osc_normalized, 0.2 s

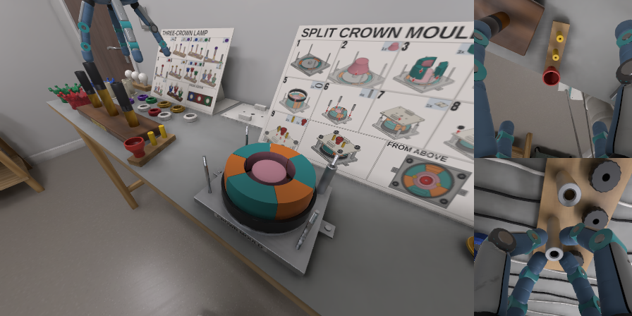R 107 -745 71, -1 0 -100, -58 81 1, 20, tips 0 -16 123, 17 0 123, 0 18 123, -17 0 123. L 504 313 219, 0 -1 -100, 74 -67 0, 126, tips 0 73 123, 73 0 123, 0 -72 124, -73 0 123. Base. Head 11 38. Camera 161 17 251, 77 16 -62, 20 -98 0

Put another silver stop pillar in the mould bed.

[0.000, 0.000, 0.000, 0.000, 0.000, 0.000, 0.82, 0.000, 0.026, 0.000, -0.018, 0.000, 0.000, 0.000, -0.026, 0.000, 0.018, 0.000, 0.000, 0.000, 0.000, 0.000, 0.000, 0.000, 0.000, -1.00, 0.000, 0.000, 0.000, 0.000, 0.000, 0.000, 0.000, 0.000, 0.000, 0.000, 0.000, 0.000, 0.000, 0.000, 0.000, 0.000, 0.000]
